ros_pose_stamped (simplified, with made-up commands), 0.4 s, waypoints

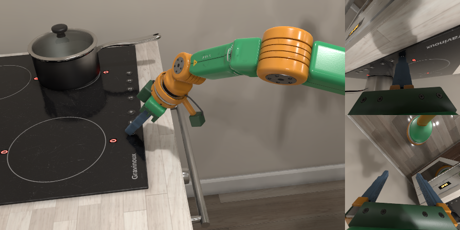R 344 -253 1130, 0 0 -100, 0 100 0, 80. L 549 335 931, 59 18 -79, -29 96 -1, 0. Camera 32 810 1495, 51 -61 -61, -78 -62 -4
right_pose: {position: {x: 0.3444, y: -0.2532, z: 1.1297}, orientation: {x: 0.000, y: 1.000, z: 0.000, w: 0.001}}
right_gripper: {position: 0.0800}
left_pose: {position: {x: 0.5487, y: 0.3352, z: 0.9307}, orientation: {x: -0.142, y: 0.935, z: 0.045, w: 0.322}}
left_gripper: {position: 0.0000}

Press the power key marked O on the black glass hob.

right_pose: {position: {x: 0.3475, y: -0.2508, z: 1.1297}, orientation: {x: 0.000, y: 1.000, z: 0.000, w: 0.000}}
left_pose: {position: {x: 0.5487, y: 0.3351, z: 0.9567}, orientation: {x: -0.141, y: 0.939, z: 0.045, w: 0.309}}
